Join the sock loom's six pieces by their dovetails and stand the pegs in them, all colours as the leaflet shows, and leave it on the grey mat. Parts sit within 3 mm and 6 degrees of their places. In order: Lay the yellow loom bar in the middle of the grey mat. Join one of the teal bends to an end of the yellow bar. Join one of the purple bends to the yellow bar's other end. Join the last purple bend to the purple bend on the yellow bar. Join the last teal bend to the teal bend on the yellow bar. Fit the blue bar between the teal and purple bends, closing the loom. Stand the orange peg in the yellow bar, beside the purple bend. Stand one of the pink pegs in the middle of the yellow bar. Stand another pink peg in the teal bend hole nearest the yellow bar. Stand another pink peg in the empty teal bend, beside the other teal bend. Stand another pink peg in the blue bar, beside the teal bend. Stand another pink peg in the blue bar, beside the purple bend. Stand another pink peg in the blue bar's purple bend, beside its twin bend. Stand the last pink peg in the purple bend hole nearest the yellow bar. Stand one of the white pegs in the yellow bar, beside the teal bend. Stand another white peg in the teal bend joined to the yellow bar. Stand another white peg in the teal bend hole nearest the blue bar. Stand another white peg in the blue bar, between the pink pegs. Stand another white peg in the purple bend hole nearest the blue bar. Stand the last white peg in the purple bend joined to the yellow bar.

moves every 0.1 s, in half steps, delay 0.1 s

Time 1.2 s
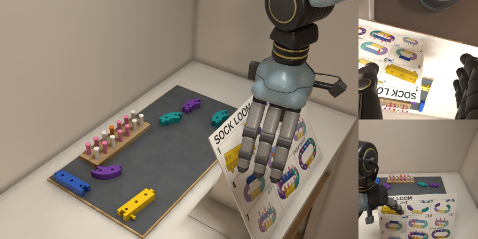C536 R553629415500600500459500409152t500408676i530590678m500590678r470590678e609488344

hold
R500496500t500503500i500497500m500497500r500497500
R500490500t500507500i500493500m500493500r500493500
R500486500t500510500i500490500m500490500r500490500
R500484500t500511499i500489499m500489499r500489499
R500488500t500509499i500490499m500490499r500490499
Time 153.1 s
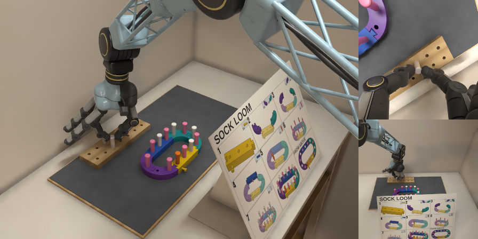C536 R461686489487599496405487471009t500482675i530618663m500515677r470614666e526549417

R503466499i500492506m500485494r500496503
R508450497500502500500i500492506m500484494r500498501
R524444488500508500500t500510496i500492505
R546450477500514500500i500492505r500501499
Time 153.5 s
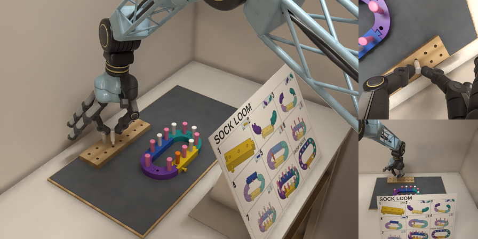C536 R463678488487599496405487473009t500483675i530609669m500515677r470605672e528542414

R572470466500520500500i500496503
R587490459500526500500i500495503m500485494e528434468
R585516459498526499500i500497502m500486494r500504497
R572530464499522497500i500502499
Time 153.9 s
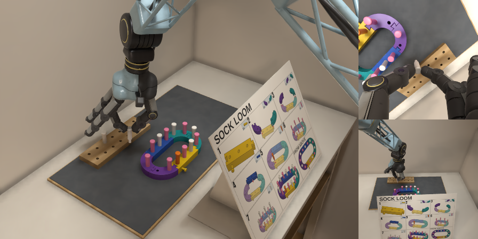C536 R479675480486599499402486488009t500483675i530601675m500515677r470603673e534529409

R548530476499514497500
R526522489500508500500
R510512496
hold
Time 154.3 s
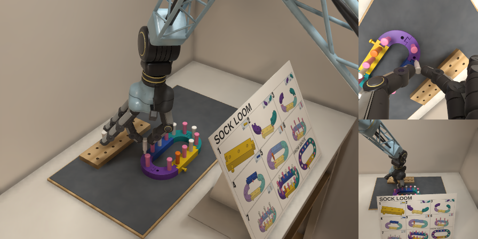C536 R486680477486599500401486496009t500483675i530606672m500515677r470602674e536527409

R500500500499500497500
hold
hold
hold
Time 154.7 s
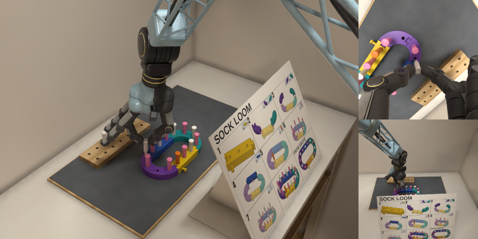C536 R486680477487599499401487496009t500483675i530606672m500515677r470602674e535527408

R501506496
R503512493
R502514494
R501510498
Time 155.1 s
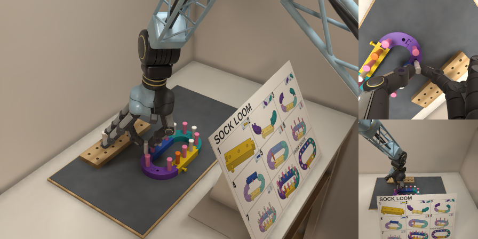C536 R486682476487599499401487496009t500483675i530606672m500515677r470602674e535528409

R499510502
R499510502
R499508502
hold
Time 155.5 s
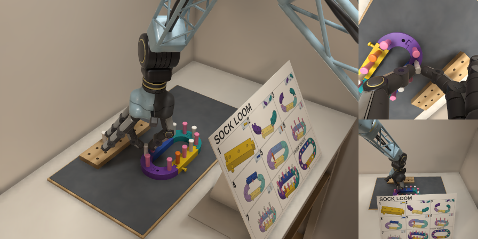C536 R486684476487599499401487496009t500483675i530606672m500515677r470602674e534529410

hold
hold
R502506501
R501512498t500507498m500490496r500505497
R501514498t500502499i500501500m500496499r500502499
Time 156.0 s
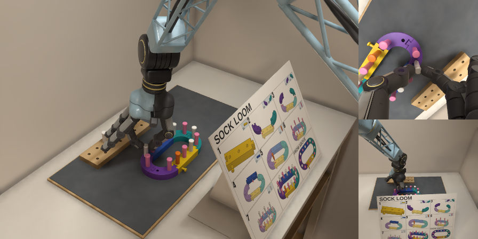C536 R486685477487599499401487496009t500483675i530606672m500515677r470602674e534530410

R500508500t500499500m500501500r500501500
hold
Rt500499500i500500501m500501500
Rt500499500i500498502r500499501
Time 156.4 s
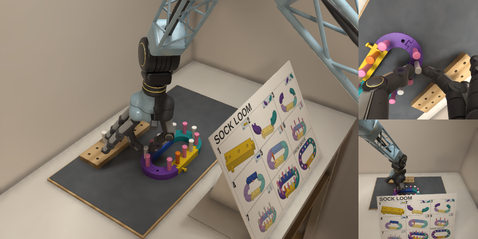C536 R486686477487599499401487496012t500481675i530606671m500517678r470602674e534531411

Rt500497500i500503498m500503500r500503498
R500492500t500496500i500503498m500504500r500504498
R500482500t500497500
R494466504500496500500i500509494m500502500r500508495
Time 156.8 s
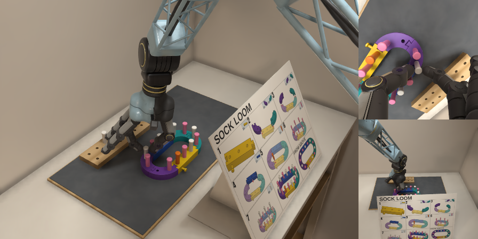C536 R486685477487599499401487496018t500478676i530608670m500519678r470603673e534530410

R483458510500488500500i500509494r500509494
R455466525500474500500i500511492r500516488
R431484537500460500500i500509492r500512490e483540521
R409498550500446500500i500508493r500509492e473568535
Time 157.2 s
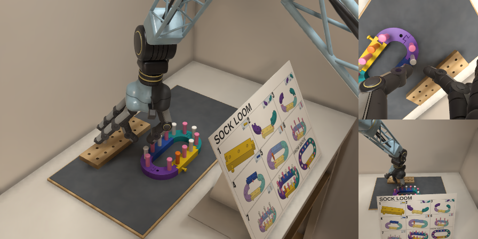C536 R480678480487599498402487483020t500477676i530618663m500521678r470616665e534532411

R399502554500440500500r500506494e470584542
R404502552500442500500r500505496e474590544
R418506545499450502500i500505496e476590538
R443514529501466503500i500505496e483570526
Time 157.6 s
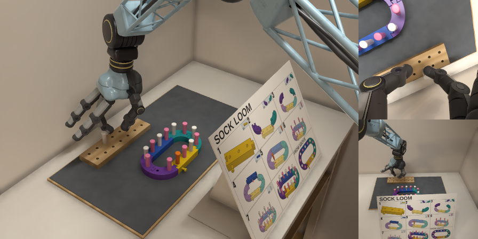C536 R461679490490599492417487446020t500477676i530621660m500521678r470624657e528550420

R468518515501482503500
R487512506i500501499
Ri500501499
hold
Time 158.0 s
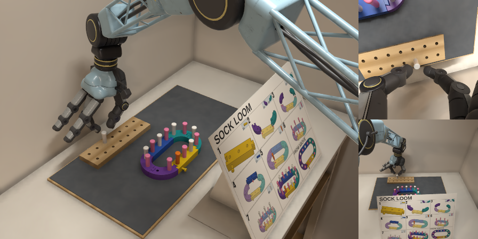C536 R455681494490599491424487436020t500477676i530624658m500521678r470625657e526556422

hold
R500510500
R499518502
R499524502
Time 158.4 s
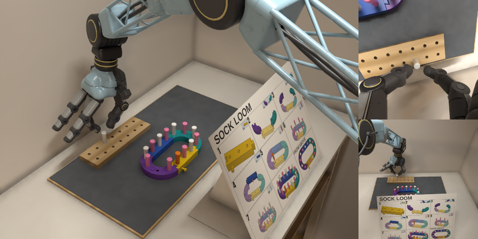C536 R455682493490599491424487436020t500477676i530623658m500521678r470625657e526557422

R499520502t500501500i500501499m500499500
R501516498t500504500m500495500
R501512498
R500508500t500504500i500502498m500495500
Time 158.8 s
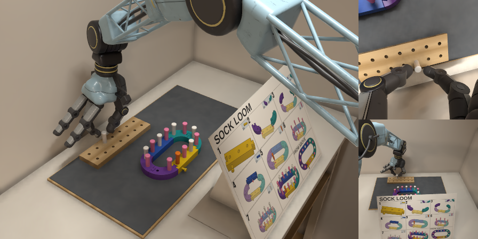C536 R455686494490599491424487436016t500479676i530623659m500518678r470625657e526559423

Rt500501500m500499500
R500500500t500504498i500500499m500493497r500498501
Rt500508497i500497503m500486494r500494505
R500494500t500510496i500493506m500483493r500492506
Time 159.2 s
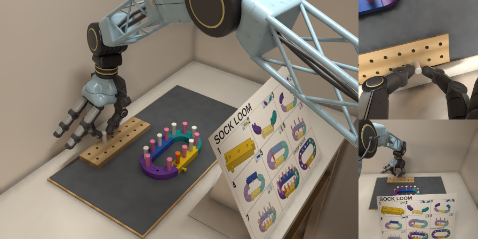C536 R455687494490599492424487436011t500481675i530621661m500516678r470623659e526560423

R500484500i500492506r500492506
R501460498t500510496i500492506r500492506
R506438496500498500500t500511496i500493505r500492505
R518422488500492500500i500494504r500492505
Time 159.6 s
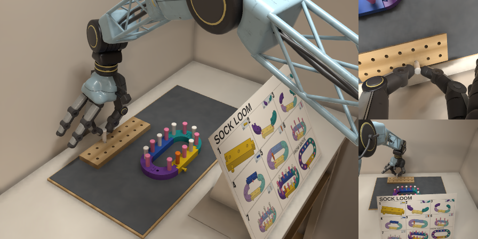C536 R455682494490599492424487436009t500482675i530612667m500514677r470614666e527555422

R534420475500486500500i500495503r500492505
R559436455500478500500r500492505
R580456439499470497500i500496502r500492505
R595480428499464497500i500496502r500492504e550408472
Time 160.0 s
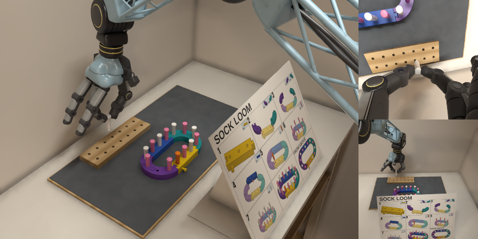C536 R464668487490599491432487428009t500482675i530606671m500514677r470604671e535536417

R599494425498462499500i500495503r500492504e551418475
R600502426498460499500i500495502r500494503
R595504430499462497500
R577518442499470497500
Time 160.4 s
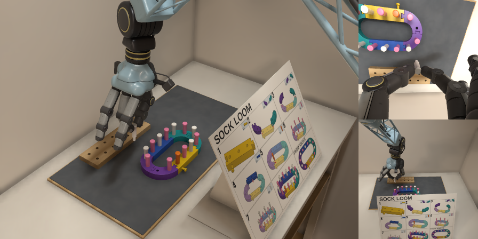C536 R483666472493599489454487412009t500482675i530600674m500514677r470596676e546521412

R556538458499478497500i500496502
R530556478
R514564491498496499500
R501548498
